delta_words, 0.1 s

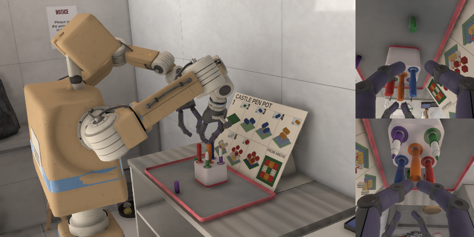R 80 470 1344, -19 91 37, -89 0 -45, 3, tips 0 -10 146, 0 10 147. L 29 482 1481, 24 91 -33, 80 0 59, 25, tips 0 21 146, 0 -20 147. Base. Camera 1439, -2 27 96, 100 7 0

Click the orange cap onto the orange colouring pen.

R right 0 close 3t500505500i500495500 L right 0 open 1 B500500500
